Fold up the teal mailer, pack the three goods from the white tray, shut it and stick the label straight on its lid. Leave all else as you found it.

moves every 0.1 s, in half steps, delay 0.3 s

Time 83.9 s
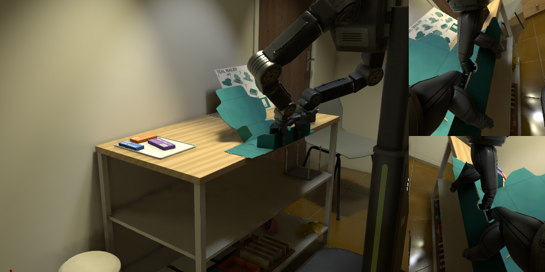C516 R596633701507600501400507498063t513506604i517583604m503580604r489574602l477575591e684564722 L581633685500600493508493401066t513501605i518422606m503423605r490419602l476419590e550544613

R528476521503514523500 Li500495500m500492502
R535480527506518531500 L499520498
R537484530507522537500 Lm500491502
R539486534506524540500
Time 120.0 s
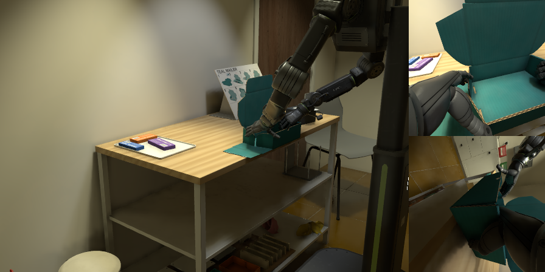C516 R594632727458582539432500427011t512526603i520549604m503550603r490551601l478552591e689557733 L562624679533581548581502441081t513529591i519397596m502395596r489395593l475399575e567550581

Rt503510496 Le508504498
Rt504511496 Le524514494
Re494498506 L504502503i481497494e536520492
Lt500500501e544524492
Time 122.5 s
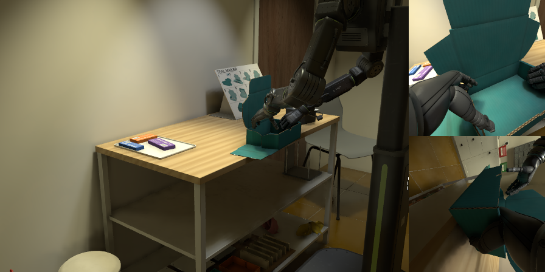C516 R593632727458582539432500427006t513531602i520549604m503551604r490552602l478552591e689556734 L565612682529587539578502438070t513498606i518419607m503411604r490410602l477414587e579555578

Rt505509496m500497499 L505498513492504507500
Rr500498499
Rl500499500
R500500500500500500500t505509496
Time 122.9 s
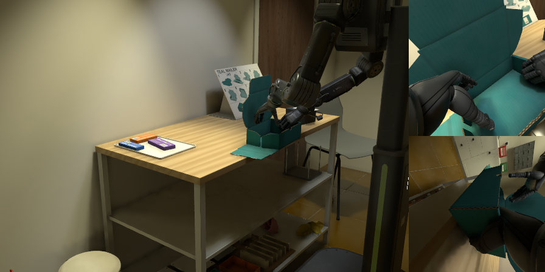C516 R594632727458582539432500427006t513531602i520549604m503551604r490552602l478552591e689556734 L568611690518596522573502431081t513507604i518412605m503411605r490410602l476412586e578560589

Rt505508496i499500499
Rr501498500
hold
Rt504508497i500499500m500497498
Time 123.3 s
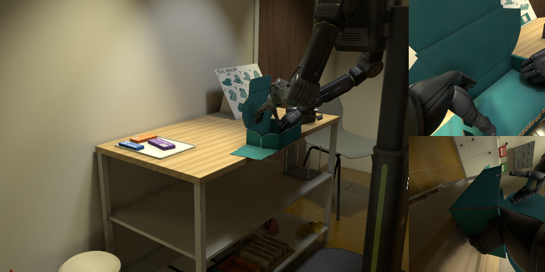C516 R594632727458582539432500427007t513531602i520549604m503551604r490552601l478552592e689556735 L568611690517596521572502431081t512510603i518411604m503410605r490410602l476412586e578560589

Rl499499500
L503500505496502502500
L507498512492504507500
Rm500497499r499498499 L508498519490504510500
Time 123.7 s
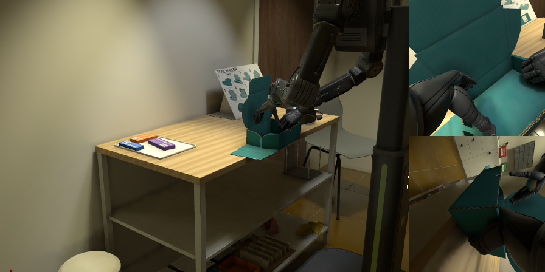C516 R593632727458582539432501427007t515530602i520550603m503550604r491552602l478552592e689556734 L568611690517596521572502431081t512510603i518411604m503410605r490410602l476412586e578560589

Rt503509498 L509496520488506511500
L514500531483508514500
Ri501500501 L521502543476510520500
Rt502508497 L530518559476510522500
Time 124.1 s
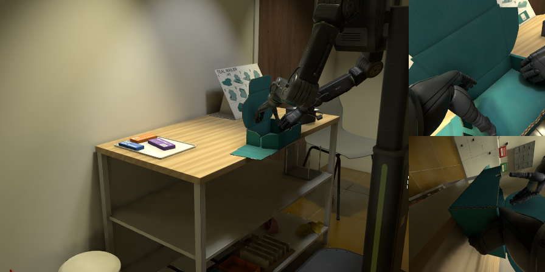C516 R593632727458582539432500427007t515530602i520549604m503550603r491551602l477552592e689556734 L569611692515597517571502430081t512510603i518411604m503410605r490410602l476412586e578561592

Rm500496499r500499499 L535534570480510518500
L540556574488506511500
Ri499500499 L541570576
L536574567
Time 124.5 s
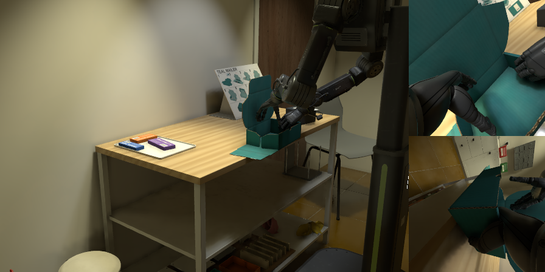C516 R593632727458582539432501427007t514530603i521549605m503550603r490551601l477552592e689556734 L571612698505600505567500426081t512510603i518411604m503410605r490410602l476412586e580564603

Rt502508496 L531568556
Rm501496498r501498500l500499499 L520558541e521498555
L512550526
Rr501499500l501500500 L503542514
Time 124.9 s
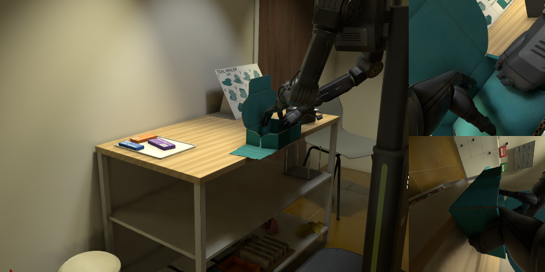C516 R593632727458582539432500427007t514530602i520550604m503550604r490552601l477552592e689556734 L578623710500600499566499424081t512510603i518411604m503410605r490410602l476412586e586567618

Rm500497498l500501501 L498536505
Rt501508497 L497528504
Rt501509497 L497522499m500497500
Rr499501500 Lm501496500
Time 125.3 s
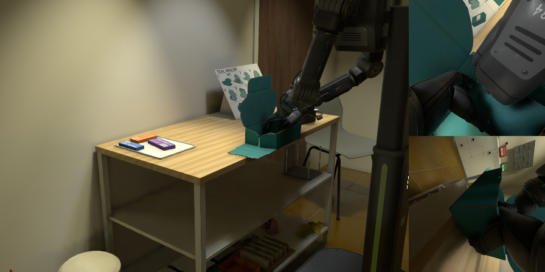C516 R593632728459582539432501427007t514530602i520550604m503549603r491551601l478551591e689556734 L580632716500600499565499424081t512510603i518411604m503412606r490410602l476412586e590566626

Rm500498499 L496520497m501495500
hold
Lm501494501
hold
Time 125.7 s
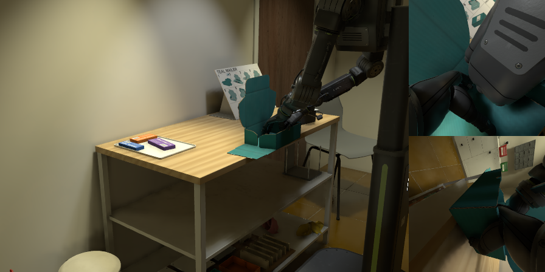C516 R594632727459582540432501427007t513529602i520549604m503549603r491551601l478552592e688556734 L580634717498600502566502425081t512511603i518411604m503413605r490410602l476412586e591566627

Rt502508497i501501500m500500499r500502500l500501500 Lm502493501
R500500500t502500500i500508501m501508501r500508501l500510500 Lm502492501
Rt501491501i499515501m501515501r500514501l499513500 Lm502491501
R500496500t501486502i499515501m501518502r500514501l500511500
R498492501t500485502i498510501m500511502l500509500 Lt501499500m502490500
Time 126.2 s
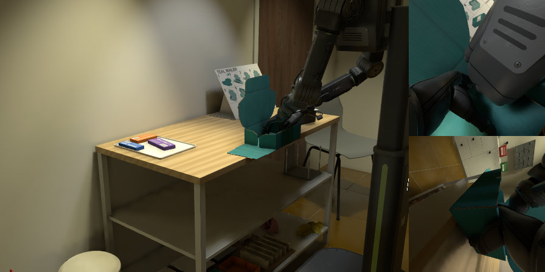C516 R594632727459582539432501427007t513529602i520550604m503549603r490552601l478552592e688556734 L580634717498600502566503425081t512511603i518411604m503413605r490410602l476412586e591566627

R497488504t499489501
R497484504i499502500 Lm502489500
R497478504t499497500
R495472503499498498500 Lm502488500
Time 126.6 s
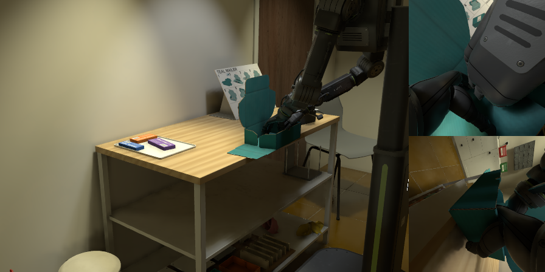C516 R594631727458582539432500427036t514517604i519565605m504567605r490567602l477566592e689556734 L580634717498600502566503425081t513511603i518411604m503413605r490410602l476412586e591566627

R490460507493496492500 Lm502488499
R483448511488492486500e480462556 Lm502487499
R477434517481488478500 Lt500499500
R474426519476486472500 Lm501494499
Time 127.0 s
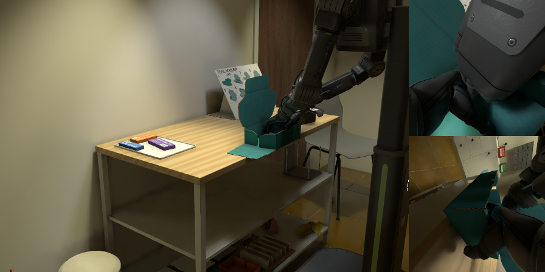C516 R594628727458582539432500427043t513511604i518567605m504567605r490568602l477569592e691555735 L580634717498600502566503425081t513511603i518411604m503413606r490410602l476412586e591566627

R477430524471490472500m500501500
R482440526467498477500 Lm501497499
R493456529464508483500 Lt501498500m500498499
R502470533463520491500 Lm500499500
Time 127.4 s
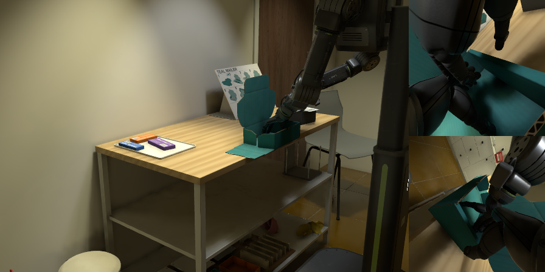C516 R591618729465589530436501423044t513511604i518567605m504567605r490568602l477569592e686548745 L580634717498600502566503425081t512510603i518411604m504405605r490410602l476412586e591566627

R510480535462528493500 Lt501497501m500501500
R512486535463532495500 Lt501496501m500502501
R512488535464532497500 Lm500503501
R512490535464532497500 Lm500504501
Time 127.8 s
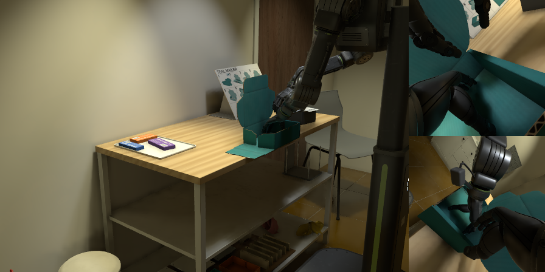C516 R590609733475596512434492425044t513511604i518567605m504568605r490568602l477569592e683542751 L580634717499600502566502425081t512510602i518411604m504405604r490410602l476412586e591566627

R513490536464532497500 Lm500505501
R513490536465532494500 Lm500506502
R515490535465532494500 Lm500507502
R514490534466532496500 Lt502496501m500508502
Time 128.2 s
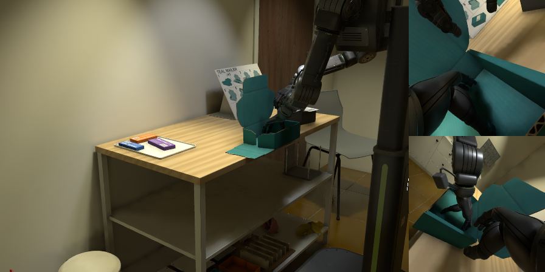C516 R593607738478597495421479442044t513511604i518567605m504568605r490568602l477569592e687541751 L580634717499600501566502424081t512510603i518411604m503405604r490410602l476412586e591566627

R514490534464534497500 Lm500509502
R512490535464534497500
R514490534464532497500 Lm500510502
R514490534464532497500 Lm500511502
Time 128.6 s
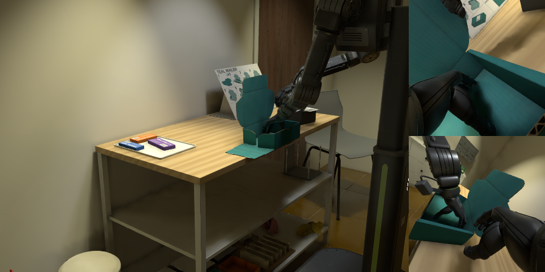C516 R596604743478595478411472463044t513511604i518567605m504568605r490568602l477569592e691541751 L580634717499600502565502424081t512510603i518411604m503406604r490410602l476412586e591566627

R515492533466532496500 Lm500512502
R515492533465532494500 Lm501513502
R515490533463532495500
R515490533463532495500 Lm501513503
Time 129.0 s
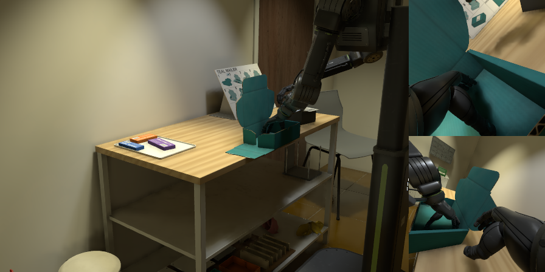C516 R598602749474589463406468488044t513511604i518567605m504568605r490568602l477569592e694541750 L580634717499600502565502424081t512510603i518411604m503406604r490410602l476412586e591566627

R515490533466532496500
R514492531469532497500 Lm500513503
R512494526473526496500
R508496519478520498500
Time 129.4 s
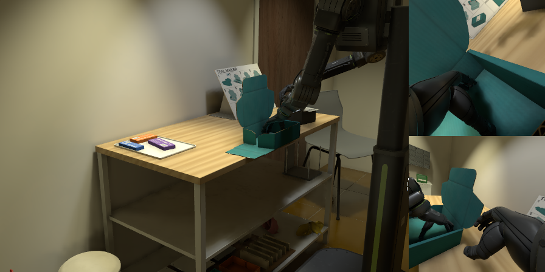C516 R601600754468581450405471513044t513511604i518567605m504568605r490568602l477569592e698541749 L580634718499600502565502424081t513510603i518411604m503409604r490410602l476412586e590566628

hold
R500498504493506499500 Lm501513503
hold
L499518494495500496500
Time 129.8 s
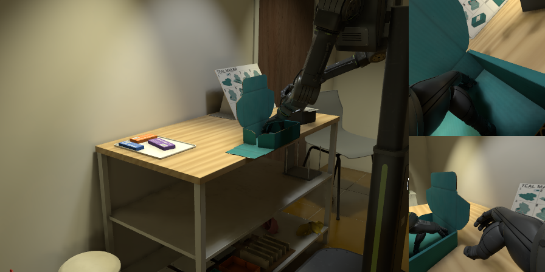C516 R603599758461572443408476532044t513511604i518567605m504568605r490568602l477569592e700540748 L580634718499600502565502424081t513510603i518411604m503409605r490410602l476412586e590566628

R499500498 Lm500513503
L501518493m500514503
R492504502 L501518493
R482510510
R463522520503502501500
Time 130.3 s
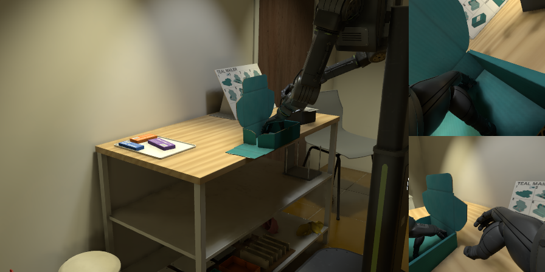C516 R604598759459570442409477536044t513511604i518567605m504568605r490568602l477569592e700540748 L580634718498600502565502424081t513510603i518411604m503410605r490410602l476412586e590566628

R446534527503506501500
R433540523
R426540506502506499500
R431534478502504499500 Lt500497501m501513503
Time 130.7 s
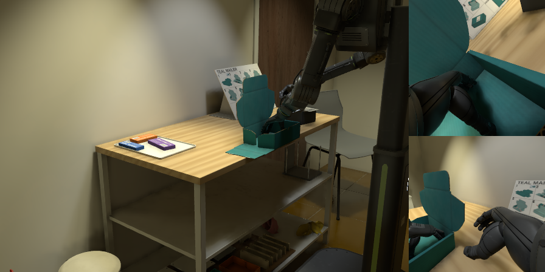C516 R600601761459571442410477536044t513511604i518567605m504568605r490568602l477569592e697542748 L580634718498600502565503424081t513510603i518411604m503410605r490410602l476412586e590566628

R439528451
R456520435
R470514432500502500500 Lt500497500
R483508443
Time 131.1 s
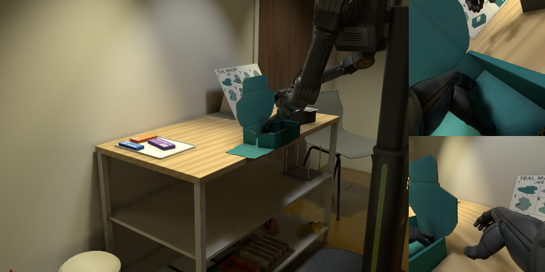C516 R589607761457571444411477538044t513511604i518567605m504568605r490568602l477569592e685547746 L580634718498600502565503424081t513510603i518411604m503411605r490410602l476412586e591566628

R491506459
R503502471 Lt500497501
R517500477 Lm501513502
R531498474499502498500 Lt499497501
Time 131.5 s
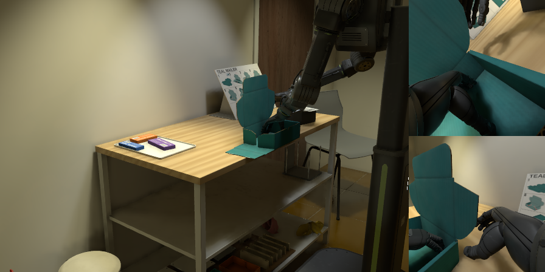C516 R583609751457571444411477539044t513511604i518567605m504568605r490568602l477569592e683550744 L580634718498600502565503424081t513509603i518411604m503410606r490410602l476412586e591566628

R543498461498504496500
R539498449495506496500 Lm501512502
R527496437495508496500
R507494433496512500500
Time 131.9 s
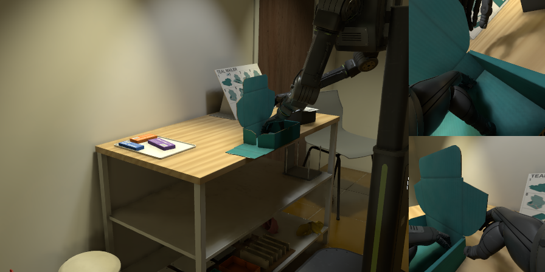C516 R587609746457571444411477540044t513511604i518568605m504568605r490568602l477569592e687550743 L580634718498600502565503424081t513509603i518411604m503411606r490410602l476412586e591566628

R485488431498516505500i500496500
R466486437499522512500i501494500 Lt500498500
R450486445503526519500i502492500
R446490459503524519500i504490501
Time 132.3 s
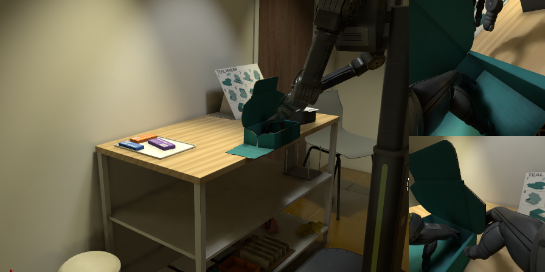C516 R591609737454571446414479546047t513511604i516572605m504568605r490568602l477569592e694548743 L580634718498600502565503424081t512508603i518411604m503411606r490410602l476412586e591566628

R448494471504518516500i504490501 Lm504511501
R463498486503512510500t500503500i501497500r500497500l499499500 Lt502497501
Rt500511499i500495500m500495499l499498500
R497508495499496498500t501518497i500492499m500494498
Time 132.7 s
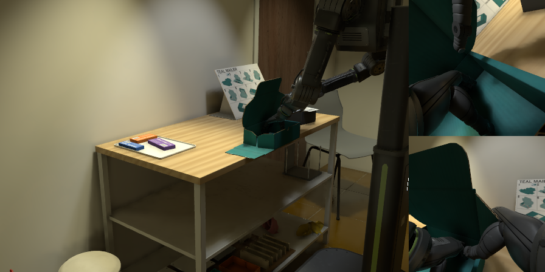C516 R584606731440566455424471558048t513511604i517571605m503571606r490568602l477569592e695554736 L580634718498600502565503424081t512508603i518411604m502411606r490410602l476412586e591566627

R519510494497484490500i500491499m500493498r500497500
R548506488496478484500t500504499i500494499m500496499r500498500 Lt502498501
R575500480495476482500t500494502i500495500m500497500 Lm503511501
R587496471495480482500t499491502i499494500r501499499
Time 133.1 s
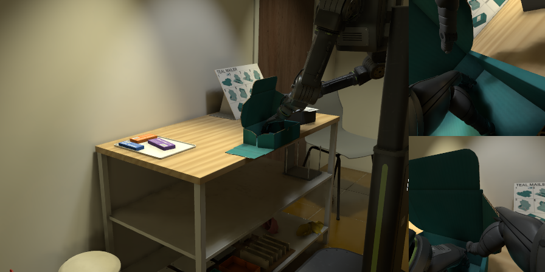C516 R582605731437565458427468561034t514523603i517570605m503570605r489567602l477567592e694557731 L580634718498600502566503425081t512508603i518411604m503411605r490410602l476412586e590566628

R583492469497484486500t499492501i500495500m500494499r501499499 Lt502498500m501508501
R557496476497488490500t499491501i500497500r501496500l500502500
R532500483i500495500m500492499l501502500 Lm500506501r499498499
Rt500495500i500494500m500489499r500491500 Lm500505501
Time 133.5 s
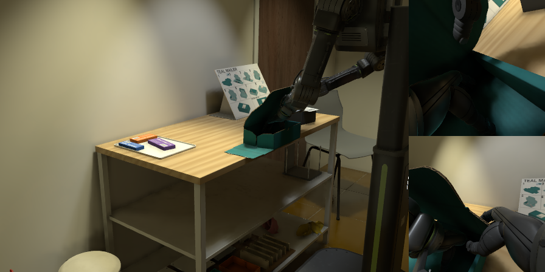C516 R593605727448569450418476552041t513519604i517572605m503574606r489573602l476568592e700549739 L580634718498600502565503424081t513509603i518411604m506414605r490411603l476412586e591566627

Ri500492500m500487499r500488499l501498500 Lm499504501
R507506492i500491500m501485499r500486499
Ri500490500m501483498r501485499 Lm498503502r499497499
Ri500489500m501482498r501484499l500497500
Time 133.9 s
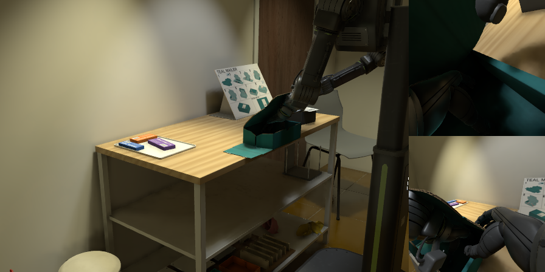C516 R597604726451570448416477549050t512512604i518573605m503577606r489577602l477572592e704544742 L580634718498600502565503424081t512509603i518411604m506414605r490411602l476412586e591566627

Ri500489499m500481497r501483498 Lt503498501m498502502
Ri500489499m500480496r501482498 Lm497501502
Ri500489499m500479496r501482497l500498500
R496502497m501479495r501481497 Lt504498500m497500501r499496499
R481490506i499490499m501478495r501481497l500500501 Lm496499501
R456470524m501479495r501482497l500501500 Lm496498501
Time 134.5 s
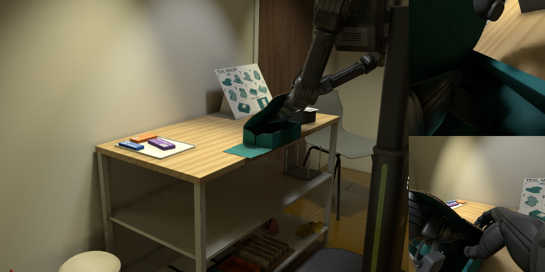C516 R597603726451570448416477549048t513511604i518569605m503574606r489573602l477569591e704544743 L580634718498600502564503424081t512509603i518411604m506414605r490411602l476412586e591566627

R435450540 Lm495498502
R421440556i500505500l500501500 Lt505499501
R421442564i500508501m500498500r500509502 Lm495498502
R425456563m499508503r499513503 Lm495497501
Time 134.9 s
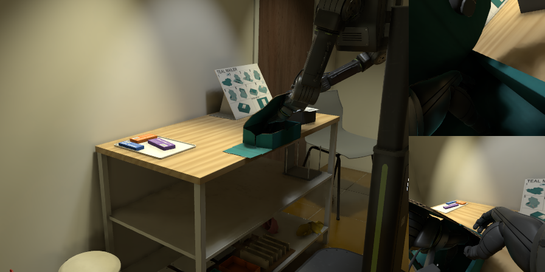C516 R593600728451570447415478549034t513511604i517560604m504557603r490556600l477569592e700542746 L581634718498600502564503424081t512508602i518411604m505413605r489409602l476412586e591566627

R429470559m499514504r499512503 Lt502499500
R436484553m500513503 Lm494495501r501499499
R440494549m500508501r500503500 Lt501499500
R447502545 Lm496496501
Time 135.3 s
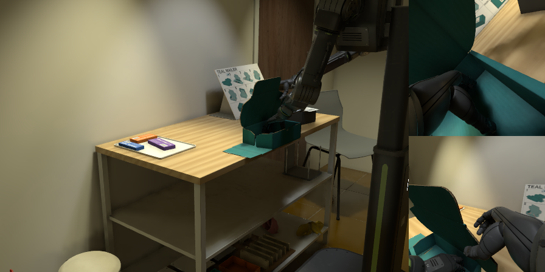C516 R581591738452570446415479549038t513511604i517567605m504556603r490564602l477570592e688533757 L581634718498600502564503424081t515508603i518411604m504413605r489409602l476412586e591566627

R451508540t500501501e459514492 Lt500499500r500501501
R467508527m500501500e473514492 Lr500502501
R485506510e491508496 Lt499499500
R515502485t499503500e517496502
